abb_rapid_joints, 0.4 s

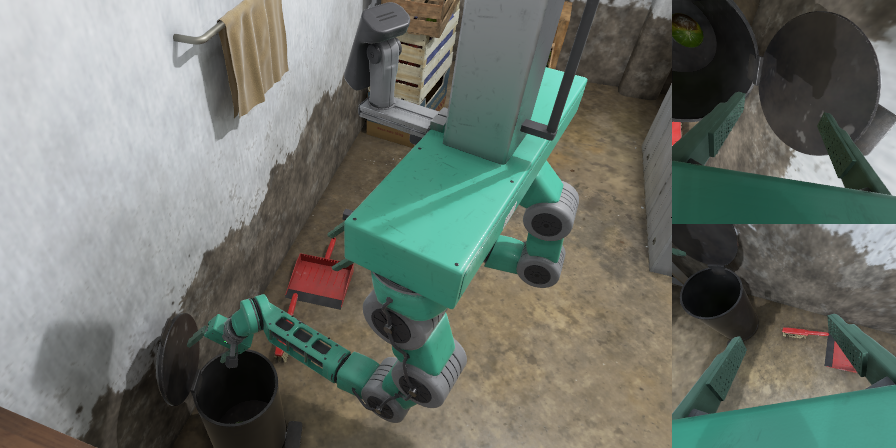R joints -7 -45 25 119 38 -66 156, 392 -118 628, 62 36 -69, 64 -75 19, 104. L joints -1 -20 31 80 -4 -66 -36, 525 299 534, 58 30 -76, 67 36 65, 92. Torso joints 73. Base. Camera -205 741 1758, 41 -59 -70, -83 -56 -1
T_ROB_R: MoveAbsJ [-7.3,-45.0,25.2,118.6,37.7,-66.4,155.7], vmax, fine, tool0;
T_ROB_R: g_MoveTo 104.0;
T_ROB_L: MoveAbsJ [-1.4,-20.4,31.0,80.0,-4.5,-65.6,-35.7], vmax, fine, tool0;
T_ROB_L: g_MoveTo 91.9;
Set_torso [73.3];
Set_base [0.0,0.0,0.0];

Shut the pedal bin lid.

T_ROB_R: MoveAbsJ [-7.3,-45.1,25.2,118.6,37.6,-66.4,155.7], vmax, fine, tool0;
T_ROB_L: MoveAbsJ [1.7,-15.3,36.0,79.6,1.7,-74.1,-40.0], vmax, fine, tool0;
T_ROB_L: g_MoveTo 70.2;
Set_base [0.1,0.0,0.0];
